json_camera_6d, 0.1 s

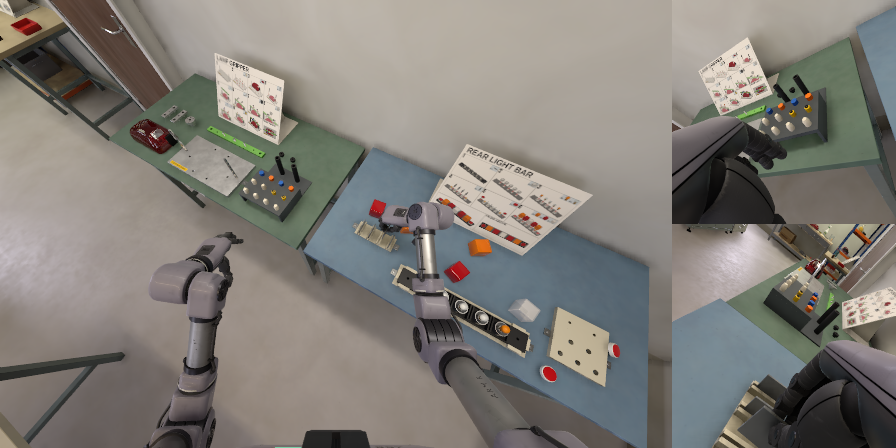R 191 20 838, -1 40 92, -86 -47 20, 0, tips 15 41 123, 21 53 125, 5 52 125, -11 40 59, -27 38 55. L -309 105 677, 0 41 91, 0 91 -41, 96, tips 15 12 123, 26 -105 124, 5 -106 125, -16 -106 122, -40 -102 103. Base. Head 0 66. Camera 892, 0 -41 -91
{"right": {"position": [0.191, 0.020, 0.838], "rotation": [-0.507, 0.788, -0.350, -0.862, -0.466, 0.200], "gripper": 0.000, "thumb": [0.015, 0.041, 0.123], "index": [0.021, 0.053, 0.125], "middle": [0.005, 0.052, 0.125], "ring": [-0.011, 0.040, 0.059], "little": [-0.027, 0.038, 0.055]}, "left": {"position": [-0.309, 0.105, 0.677], "rotation": [1.000, 0.000, -0.001, -0.001, 0.912, -0.409], "gripper": 0.096, "thumb": [0.015, 0.012, 0.123], "index": [0.026, -0.105, 0.124], "middle": [0.005, -0.106, 0.125], "ring": [-0.016, -0.106, 0.122], "little": [-0.040, -0.102, 0.103]}, "base": [0.000, 0.000, 0.000], "head": [0.001, 1.149]}

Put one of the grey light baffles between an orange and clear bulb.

{"right": {"position": [0.215, 0.049, 0.806], "rotation": [-0.490, 0.789, -0.372, -0.871, -0.456, 0.181], "gripper": 0.000, "thumb": [0.019, 0.069, 0.109], "index": [0.020, 0.039, 0.118], "middle": [0.005, 0.037, 0.116], "ring": [-0.011, 0.041, 0.057], "little": [-0.027, 0.038, 0.054]}, "left": {"position": [-0.309, 0.106, 0.677], "rotation": [1.000, 0.000, -0.001, 0.000, 0.912, -0.410], "gripper": 0.096, "thumb": [0.015, 0.012, 0.123], "index": [0.026, -0.105, 0.124], "middle": [0.005, -0.106, 0.125], "ring": [-0.016, -0.106, 0.122], "little": [-0.040, -0.102, 0.103]}, "base": [0.000, 0.000, 0.000], "head": [0.001, 1.149]}
